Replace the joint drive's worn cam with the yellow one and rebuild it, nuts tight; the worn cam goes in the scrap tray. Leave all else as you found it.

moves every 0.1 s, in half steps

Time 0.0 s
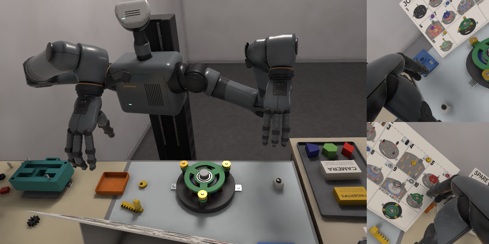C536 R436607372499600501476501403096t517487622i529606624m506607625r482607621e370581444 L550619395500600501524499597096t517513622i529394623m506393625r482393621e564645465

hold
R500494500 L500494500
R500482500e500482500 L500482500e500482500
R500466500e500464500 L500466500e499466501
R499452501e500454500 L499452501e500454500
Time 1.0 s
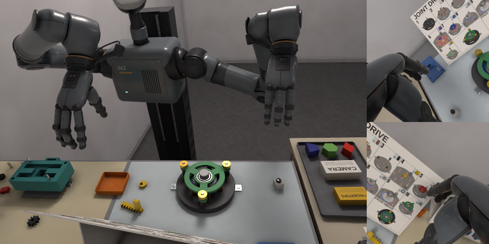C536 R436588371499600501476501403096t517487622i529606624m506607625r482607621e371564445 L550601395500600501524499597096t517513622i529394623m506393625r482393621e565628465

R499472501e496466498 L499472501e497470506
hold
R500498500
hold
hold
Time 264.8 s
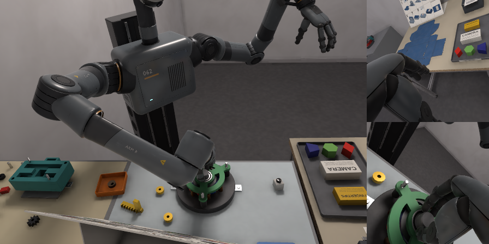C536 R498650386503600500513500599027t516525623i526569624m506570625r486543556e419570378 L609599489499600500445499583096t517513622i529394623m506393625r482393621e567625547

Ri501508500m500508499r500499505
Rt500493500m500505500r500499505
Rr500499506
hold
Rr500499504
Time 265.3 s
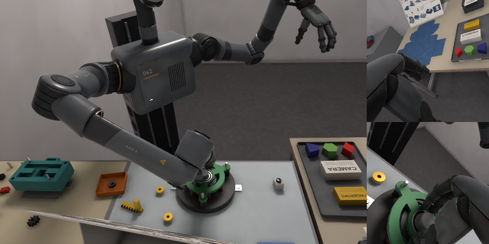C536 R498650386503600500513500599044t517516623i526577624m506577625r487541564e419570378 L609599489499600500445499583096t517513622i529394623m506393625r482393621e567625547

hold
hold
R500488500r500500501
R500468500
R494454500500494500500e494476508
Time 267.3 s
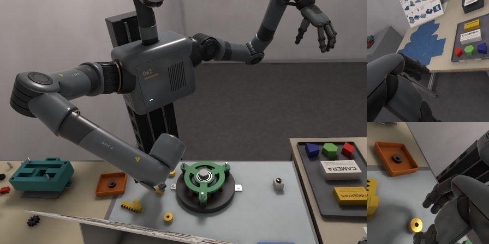C536 R463655384500600500445500584044t517516623i526577624m506577625r487540567e405568380 L609599489499600500445499583096t517513622i529394623m506393625r482393621e567625547

R498540504
R498546504
R499542501499500499500
R499526499
hold
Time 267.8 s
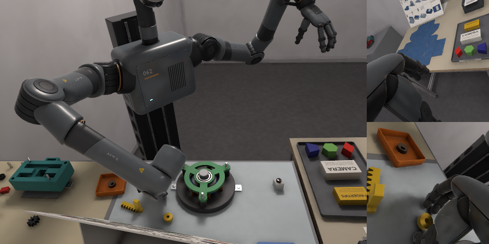C536 R462664385500600500445500584044t517516623i526576624m506577624r487540567e407572379 L609599489499600500445499583096t517513622i529394623m506393625r482393621e567625547

R500504500
hold
Rt500503500i500498500m500498500
Rt500508500i499493500m500492500
Rt500512500i499489500m500488500
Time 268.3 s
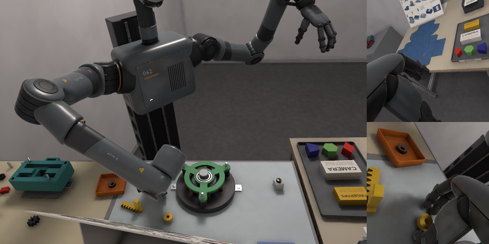C536 R462664385500600500445500584036t517521623i526574624m506572625r487540567e407572379 L609599489499600500445499583096t517513622i529394623m506393625r482393621e567625547

Rt500511500i499489500m500490500
Rt500503500i500496500m500495500
Rt500503500i500495500m500498500
Rt501513496i499493498m500493497r500500499
Rt503528490i499486496m500486494r500500497
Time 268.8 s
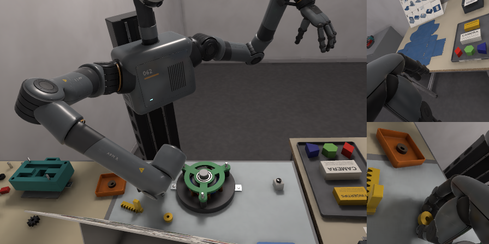C536 R462664385500600500445500584019t517530623i525566624m506565624r487541566e407572379 L609599489499600500445499583096t517513622i529394623m506393625r482393621e567625547

Rt504534485i499483494m500482492
Rt503528488i499486495m500484493r500500497
Rt503526489i499485495r500500497
Rt502523491i499487496m500485494r500500497
Rt502520493i499488497m500487495r500500497
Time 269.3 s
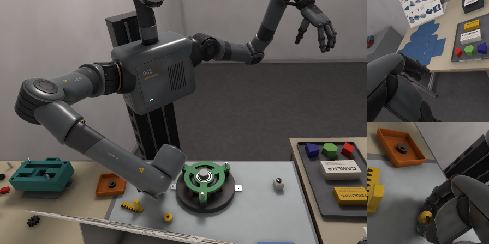C536 R462664385500600500445500584017t517531623i525566624m506564624r487541561e407572379 L609599489499600500445499583096t517513622i529394623m506393625r482393621e567625547

R501494499t502518494i499490498m500489496r500500497
R501484499t501515495i499491498m500490496
R500476500t501513496i499492498m500491497r500501497
R500476500t501510497i500494498m500492497
R500486500t501509497
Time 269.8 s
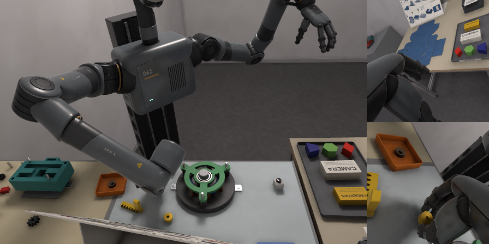C536 R462660385500600500445500584018t517530623i525565624m506564624r487541557e406570379 L609599489499600500445499583096t517513622i529394623m506393625r482393621e567625547

R500494500t501510498i500495499r500501499
Rt501513497i500494499
Rt501518495i499492498m500491496
R500496500500498500500t501516495i500493498m500491497r500501500
R500474500500486500500t501514496i500494498m500492497e507482505
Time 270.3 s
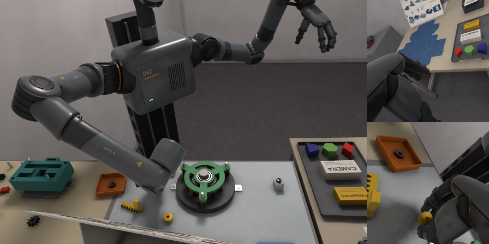C536 R462659385500600500444500583018t517530623i525565624m506564624r486543556e406570379 L609599489499600500445499583096t517513622i529394623m506393625r482393621e567625547

R501446501500468500500t501512496m500493497
R505426506500442500500t501511497i500495499m500493497
R510422510499420501500
R517442512499404501500t501513497
R524470514499396501500e546468509
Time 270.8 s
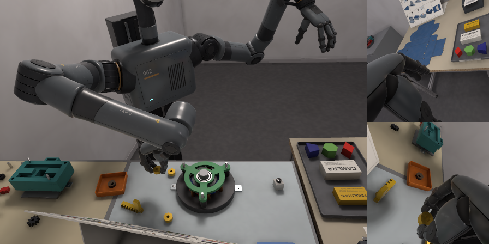C536 R465643386501600500405501530018t517529623i525565624m506564624r486543556e410561382 L609599489499600500445499583096t517513622i529394623m506393625r482393621e567625547

R529490517499392501500t501512497e549470509
R529496517497392503500t501511497e539474510
R528498518499392501500t501510498i500496499m500494498e524478511
R528500518499394501500t501509498e510480510
R526498517499394501500e495480513
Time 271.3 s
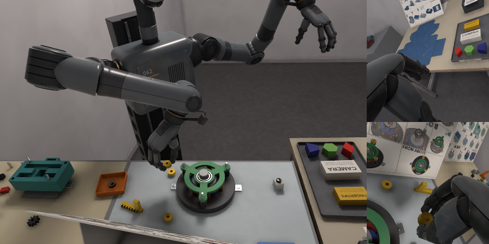C536 R473642391500600500424500435019t517529623i525565625m506564624r486543556e418555385 L609599489499600500445499583096t517513622i529394623m506393625r482393621e567625547

R526500517500394500500t501508498i500497499m500495498e478482512
R528498515499394499500t501507498e460486513
R528498515499392499500t500506498i500498499e446492512
R526498517499392499500t500507498e429502514
R526498517499394499500t500510497i500496499
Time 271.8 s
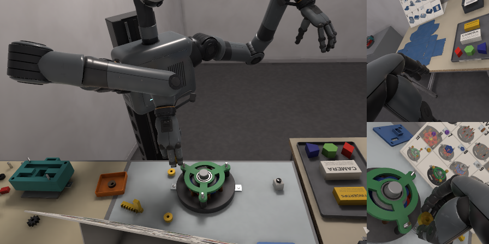C536 R480642395500600500515500401019t517529623i525565624m506564624r486543556e407552388 L609599489499600500445499583096t517513622i529394623m506393625r482393621e567625547

R524504514500394500500t501515496i500494498m500492497
R519508509500396500500t501517495i500493498m500491497
R510512505500412497500t502517495i499492498
R501516499500436497500m500490496
R499510499500466497500
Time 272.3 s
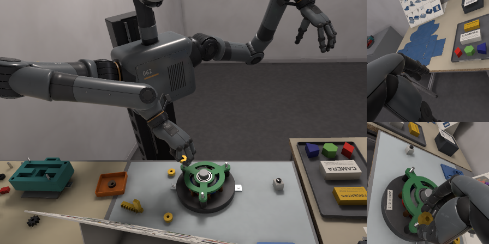C536 R484645397499600499580500440018t517530623i525565624m506564625r486543556e385560392 L609598489499600500445499583096t517513622i529394623m506393625r482393621e567625547

Rt502515495m500491496
R500502500t501514496i500493498m500492497
Ri500494498
hold
R499508499503500500500t501513497i500494499e506496500
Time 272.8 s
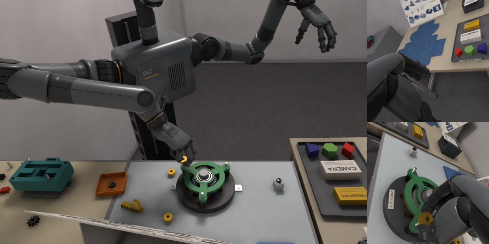C536 R484645397500600500581500442018t517529623i525565624m506564624r486543556e384562392 L609599489499600500445499583096t517513622i529394623m506393625r482393621e567625547

R499516499
R499514499
Rt501512497i500495499m500493498
Rt501510497i500496499m500494498
Rt501508498i500497499m500495498
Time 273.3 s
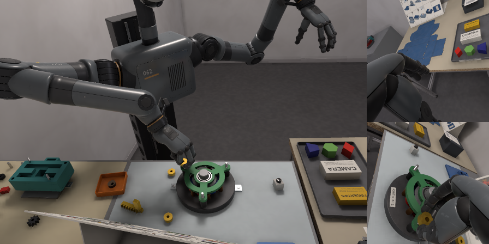C536 R483648397500600501581500442019t517529623i525565624m506563625r486543556e385561392 L609599489499600500445499583096t517513622i529394623m506393625r482393621e567625547

R500500500t500507498i500498499m500496498
R500508500t500510498i500497499m500495498
R500516500500502500500t500512497i500495499m500494498
R500512500500516500500t501516496i500494499m500492497
R500504500500534500500i500494498
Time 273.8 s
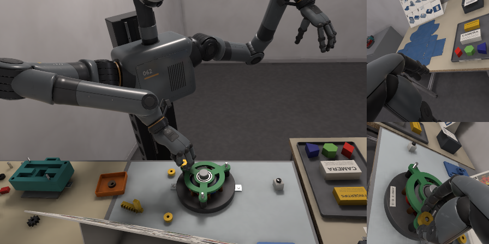C536 R483649397500600500576500435018t516529623i525564624m506563624r486543556e387561391 L609598489499600500445499583096t517513622i529394623m506393625r482393621e567625547

R500504500501564501500t501514496m500493497
R501506499501592501500t501512497i500495499m500494498e616472466
R501506499501608501500
R500504500500612503500t502515496i500495499m500493498
R500506500501614501500t502514496e625504485
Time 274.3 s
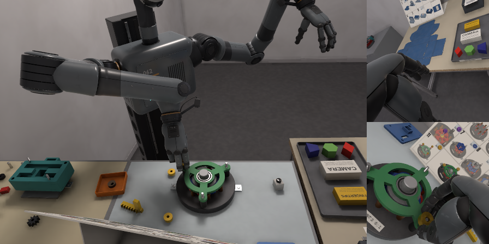C536 R484649397500600501498501400018t516529623i525564624m506563625r486543556e414557384 L609599489499600500445499583096t517513622i529394623m506393625r482393621e567625547

R500506500501612501500t502513497i500496499
R499506501501612501500t502512497m500494498
R499506501501614501500t502511497
R500506500501614501500i500496499e543532493
R500506500501614501500
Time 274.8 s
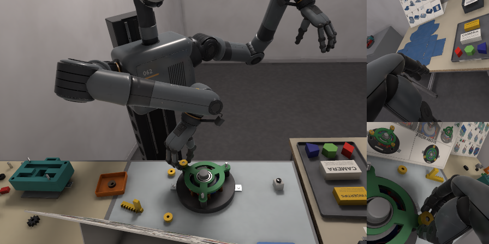C536 R484649397500600500412500452018t516529623i525565624m506563625r486543556e433563382 L609599489499600500445499583096t517513622i529394623m506393625r482393621e567625547

R500506500503612500500
R499506499503612500500t501512497i500495499
R499506499503614500500t501513496m500493497e476526486
R499506499501614499500i500494498
R500506500501614499500
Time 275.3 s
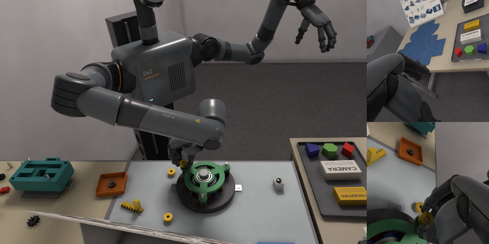C536 R483649397500600499414500551018t516529623i525565624m506563624r486543556e429570379 L609599489499600500445499583096t517513622i529394623m506393625r482393621e567625547

R499504499501614499500t502515496i500494498m500492497
R500504497503612500500t502519494i499492498m500491496e425510496
R500504497503612497500t503522493i499491498m500489496
R500504497503614497500
R499504496501614499500i499490497
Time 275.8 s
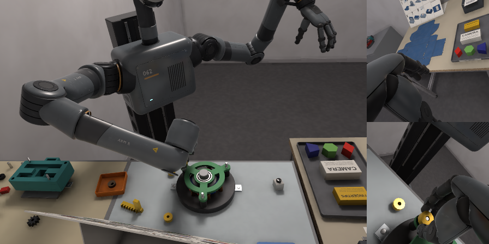C536 R483649397500600500500500600017t517530623i525565624m506563624r486543556e409573378 L609599489499600500445499583096t517513622i529394623m506393625r482393621e567625547

R499504496501614499500t502519494e401492529
R499504496501612499500t502517495i499491497m500490496
R499504496501614499500t502516495
R499504496502612496500
R499502496502598496500m500491497
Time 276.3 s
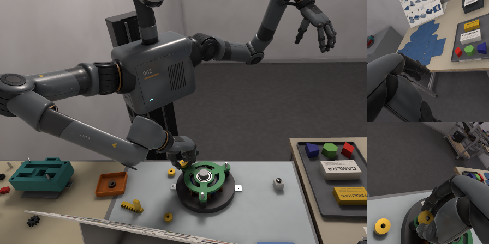C536 R483650398500600500586500552018t517530623i525566624m506563624r486543556e385571387 L609599489499600500445499583096t517513622i529394623m506393625r482393621e567625547

R500502494501582499500t501516495
R502502496501572499500e482474525
R502502496500550497500
hold
hold
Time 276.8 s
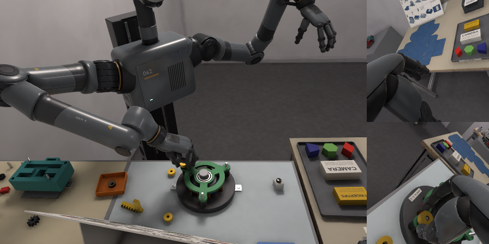C536 R483650398500600500599500510018t517530623i525565624m506563624r486543556e380566393 L609599489499600500445499583096t517513622i529394623m506393625r482393621e567625547

hold
Rt500510497i500495499m500495498
R502502496500498500500t500502500i500499500m500499500
R500502494500494500500t500499500i500501500m500501500
R500502494500490500500t500499500i500502500m500502500
R502502496500480500500t500499500i500502500m500502500
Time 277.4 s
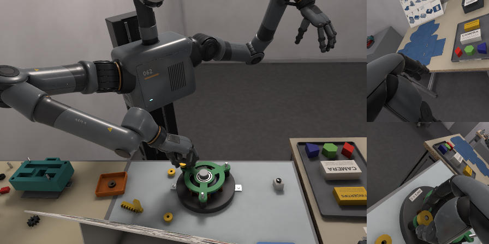C536 R483650397500600500599500515022t518528623i525567624m506564625r486543556e380567393 L609599489499600500445499583096t517513622i529394623m506393625r482393621e567625547

R500502497499466501500t500498500i500502500m500503500
R500502497499438501500t500494500i501506500m500508500r500499503
R500502500500414500500t499493500i501507500r500498506
R501502501500400500500t499495500r500497507
R503500500500396500500i500501500m500502500r500498506
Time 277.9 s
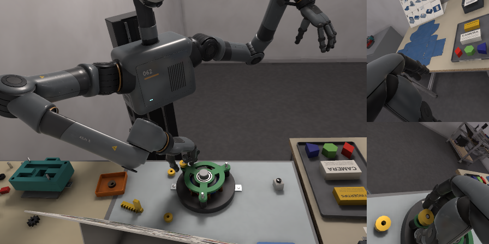C536 R483650397500600500571500570036t517521623i526575624m506572625r487541562e388571386 L609599489499600500445499583096t517513622i529394623m506393625r482393621e567625547

R503500500499396501500i500498500r500499504
R501500501499394501500
R500500503499394501500
R501500501497396500500r500500501
R501502501497394500500
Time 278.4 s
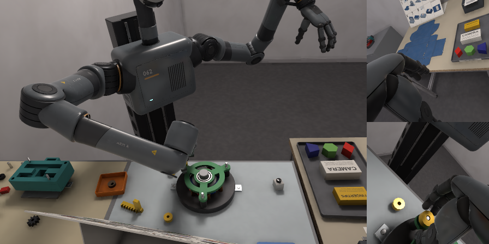C536 R483650397501600501481499598036t517520623i526573624m506573625r487540566e410575377 L609599489499600500445499583096t517513622i529394623m506393625r482393621e567625547

R501502501496394501500e589488496
R500500500496396501500
R499500501496394501500e570480508
R499500501496394501500
R499500499496394501500
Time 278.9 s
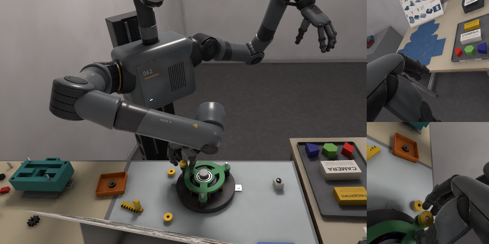C536 R483650397500600501408500539036t517520623i526573624m506573625r487540567e429571378 L609599489499600500445499583096t517513622i529394623m506393625r482393621e567625547

R499500499496394501500e535472514
R499500499496392498500
R499500499496392498500
R499500499497394500500
R499500499497394500500e485468514
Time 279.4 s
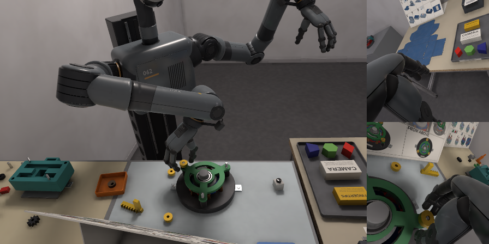C536 R483650397500600501417501445036t517520623i526573624m506573625r487540567e433565381 L609599489499600500445499583096t517513622i529394623m506393625r482393621e567625547

R501498499496394498500
R500498500497396500500
R500498500499396499500
R499498499499396499500e410480509
R504498499500394497500
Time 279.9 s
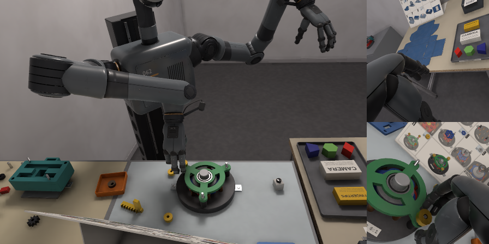C536 R481650397499600500499500400037t517520623i526575625m506573625r487540567e416558383 L608598488499600500445500583096t517513622i529394623m506393625r482393621e567625547

R516498499499392499500i500498500
R523498504499392499500 L511508503
R508500500500400500500 L508504506
R494498500500410497500 L496496501
R490498495500432497500 L492494494
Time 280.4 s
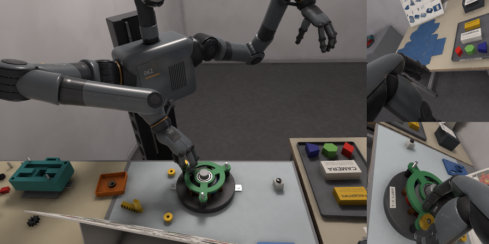C536 R484650398499600500581501441036t517520623i526573625m506573625r487540567e387562390 L609599490499600500444499583096t517513622i529394623m506393625r482393621e566625547

R495500494500466497500
L506504497
hold
hold
R499498501t500504500i500495500m500495500
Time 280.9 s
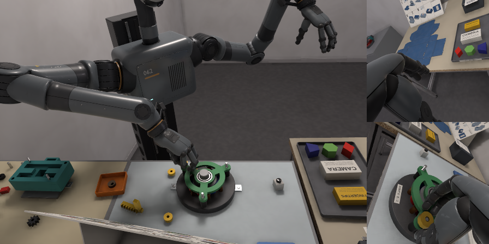C536 R484650397500600500589500454036t517520623i526573625m506573625r487540567e382564392 L609599489499600500444499583096t517513622i529394623m506393625r482393621e567625547

R501498501501502499500t500510500i499490500 L497498503
R504498502500506500500i500495500m500495500 L500500503
R503498503500510500500t500504500i500495500m500495500
R501498504501520501500t500499500i500499500m500498500
R501498501501536501500t502515496i499492498m500494498r500501499
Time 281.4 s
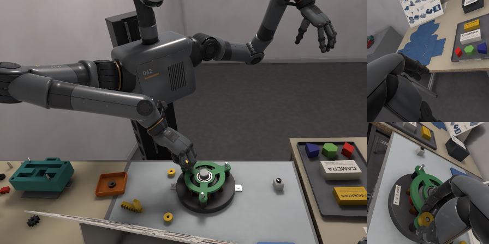C536 R484650398500600500584500446022t516527624i525565625m506566625r487540567e384563391 L609599489499600500445499583096t517513622i529394623m506393625r482393621e567625547

R503500503501564501500t504530489i499484495m500487494r500500497
R503500503500592500500t505533486i499483494m500485493
R503500503500604500500t505533486i498480493m500484493r500500497
R503500503501606501500t505530488i499482494m500485494r500500497
R503500503501606501500t504527489i499483494m500486494r500500497e625498482
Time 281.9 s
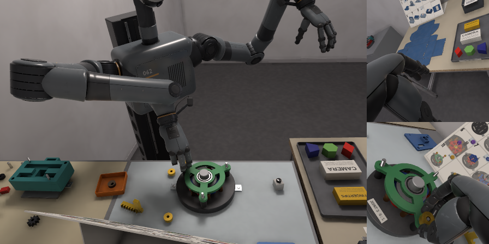C536 R484649398501600501520501402017t515530623i525564625m506565624r487540562e410560383 L609599489499600500445499583096t517513622i529394623m506393625r482393621e567625547

R501500504500606503500t504523492i499486496m500489496r500500497 L500500500
R501500504500606503500t504518494i499488496m500491496r500500497
R501502504501606501500t504515496i499490497m500492497
R500502506503606500500t503512497i499491497m500493498r500501498e548526493
R500502506503606500500t502510497
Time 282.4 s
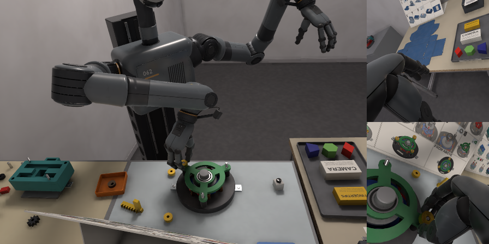C536 R484649397501600499429500429018t517531623i525566625m506565624r487540558e432565381 L609599488499600500445499583096t517513622i529394623m506393625r482393621e567625547

R500502506503606500500t501510497i499489497r500501499e516542488
R500502506503606500500t500511497m500493497r500501499
R500502506504608499500t500515496i499487496m500492497r500501499
R501502504504606499500t500517495i499486496m500491497r500501499
R501502504504606499500m500492497
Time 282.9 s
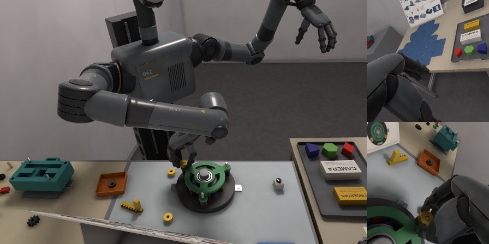C536 R484649397500600499402500520018t517530623i525565625m506564624r487542557e431574378 L609599488499600500445499583096t517513622i529394623m506393625r482393621e567625547

R503502506504606499500e454516491
R503502506503606497500t500517495i499488497m500494498
R503500506503606497500t500516495i499489497
R504500504503606497500t500515495m500495498
R503502503503608497500t499515495i499491497m500496498
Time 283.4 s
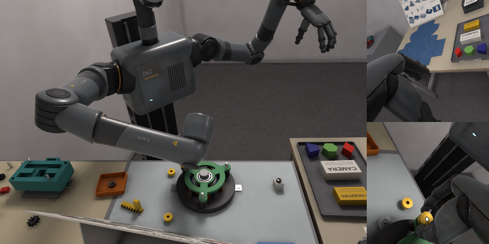C536 R483649397499600499462500593018t517529623i525564625m506563624r486542556e415578376 L609599488499600500445499583096t517513622i529394623m506393625r482393621e567625547

R504500502503608497500t499514496i499492497m500497499e409496516
R504500502503606497500
R504500499502606496500t501518495i499491497m500495498
R504500499500606497500t502520494i499490497m500494498
R504500499500606497500
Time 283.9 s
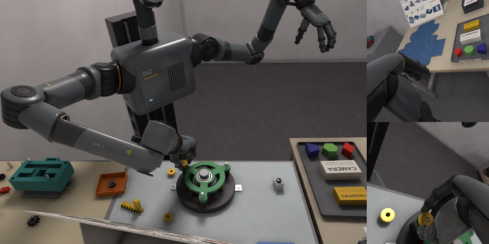C536 R483650398499600500556501583018t515528623i525563624m506563624r486542556e391576383 L609598489499600500445499583096t517513622i529394623m506393625r482393621e567625547

R503500497502604496500
R503498497502594496500
R503498497500580497500e466474531
R504498499501566499500
R504498499501540499500t503518495
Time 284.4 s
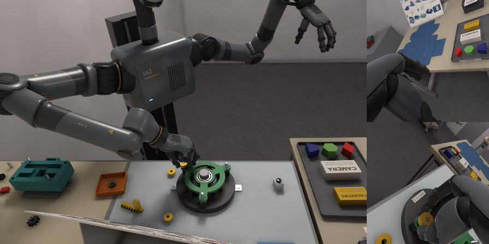C536 R484650398500600500599500517018t515528623i525563624m506563624r486542556e379570391 L609598489499600500445499583096t517513622i529394623m506393625r482393621e567625547

hold
R503498497
Rt503517495i499492498m500496498
Rt502512497i500494499m500497499
Rt500504499i500498499m500499499
R503498497500498500500t500499500i500500499m500501500
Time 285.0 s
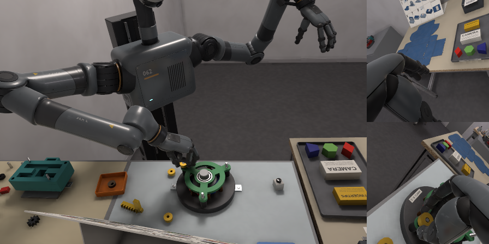C536 R484650398500600500599500510019t515527623i525563625m506563624r486542556e379570392 L609599489499600500445499583096t517513622i529394623m506393625r482393621e567625547

R501498499500494500500t500499500i500501500m500501500
R500498497500488500500t500499500i500502500m500502500
R500500497500478500500t500499500i500503500m500503500
R500502500499462501500t500495500i501507500m500507500r500499502
R499502499499432501500t501494499i501507500m500507500r500499505
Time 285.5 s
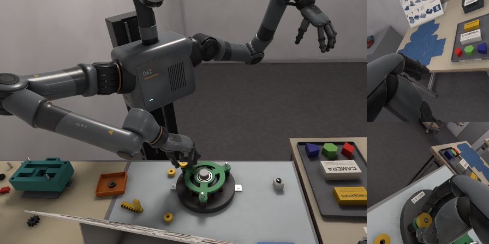C536 R484649398500600500596500527027t515524624i525567624m506567624r487542557e380571391 L609599489499600500445499583096t517513622i529394623m506393625r482393621e567625547

R500502500499406501500t501496500r500498506
R503502500500398500500t501499500i500503500r500498506
R503502500500396500500r500499505
R501500501499394501500
R500500503499394501500
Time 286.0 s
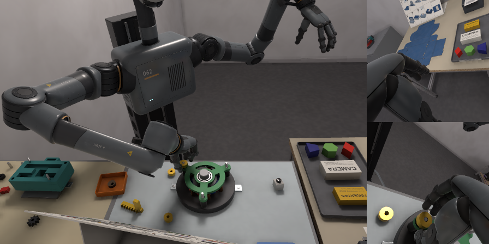C536 R484649398501600500535500594036t516520623i526573624m506572624r487540565e396577380 L609599489499600500445499583096t517513622i529394623m506393625r482393621e567625547

R501502501499394501500r500500501
R501502501499394501500
R501500501497394503500m500501500
R499500501496394501500e586486496
R499500501496394501500
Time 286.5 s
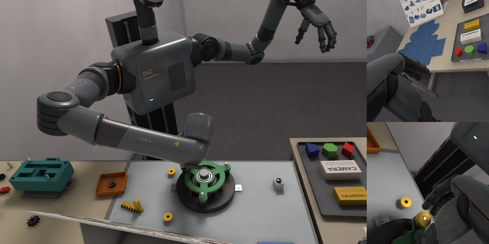C536 R484649398501600501442499581036t516520623i526573624m506573624r487540566e419579376 L609599489499600500445499583096t517513622i529394623m506393625r482393621e567625547

R500500500496394501500e569478507
R500502500496394501500
R499500499496394501500
R499500499496394498500e537454520
R500500500496394498500e527434527
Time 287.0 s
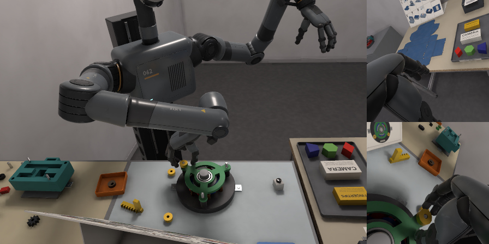C536 R484650398500600501400501497036t516520624i526573624m506573624r487540566e433572378 L609599489499600500445499583096t517513622i529394623m506393625r482393621e567625547

R499498501497394500500
R499498501497394500500
R499498499497396500500e478466509
R499498499497396500500
R499498499497394500500
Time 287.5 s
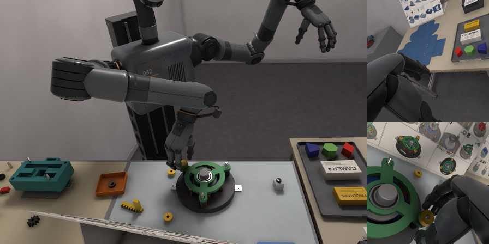C536 R484649398500600500448500415036t516520623i526573624m506573624r487540566e430561382 L609599489499600500445499583096t517513622i529394623m506393625r482393621e567625547

R500500500500394500500
R499498501500396500500e409482511
R497498500499396499500
R499498499499396499500
R497500500499398499500
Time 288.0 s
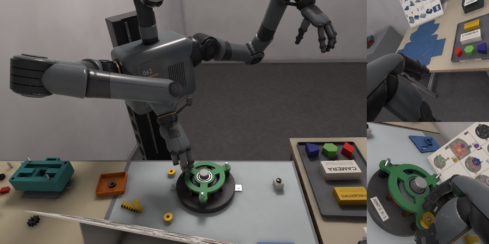C536 R484649398499600500543500410036t516520624i526573624m506573624r487540566e403558385 L609599489499600500445499583096t517513622i529394623m506393625r482393621e567625547

R497500497499406499500
R497500497500414500500
R500498497501438499500
R502498496502472496500
hold
